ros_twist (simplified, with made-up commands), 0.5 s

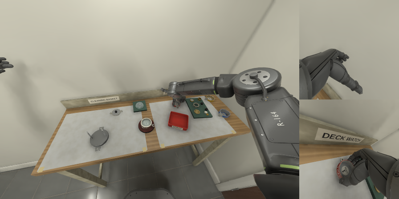R 622 -205 18, 0 0 -100, 70 -71 0, 52, tips 13 7 105, 18 72 105, 3 72 105, -10 67 102, -23 68 91. L 500 502 366, 79 -58 -22, -58 -81 3, 81, tips 13 10 103, 18 -89 104, 3 -90 105, -11 -90 102, -24 -88 86. Base. Camera 136 -1 519, 72 -2 -69, -3 -100 0

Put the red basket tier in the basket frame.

right_twist: {linear: {x: -0.012, y: 0.028, z: 0.143}, angular: {x: 0.00, y: 0.00, z: 0.23}}
right_gripper: {position: 0.037}
right_thumb: {thumb_x: 0.000, thumb_y: 0.000, thumb_z: 0.000}
right_index: {index_x: 0.000, index_y: 0.000, index_z: 0.000}
right_middle: {middle_x: 0.000, middle_y: 0.000, middle_z: 0.000}
right_ring: {ring_x: 0.000, ring_y: 0.000, ring_z: 0.000}
right_little: {little_x: 0.000, little_y: 0.000, little_z: 0.000}
left_twist: {linear: {x: 0.000, y: 0.000, z: 0.000}, angular: {x: 0.00, y: 0.00, z: 0.00}}
left_gripper: {position: 0.081}
left_thumb: {thumb_x: 0.000, thumb_y: 0.000, thumb_z: 0.000}
left_index: {index_x: 0.000, index_y: 0.000, index_z: 0.000}
left_middle: {middle_x: 0.000, middle_y: 0.000, middle_z: 0.000}
left_ring: {ring_x: 0.000, ring_y: 0.000, ring_z: 0.000}
left_little: {little_x: 0.000, little_y: 0.000, little_z: 0.000}
cmd_vel: {linear: {x: 0.000, y: 0.000}, angular: {z: 0.000}}
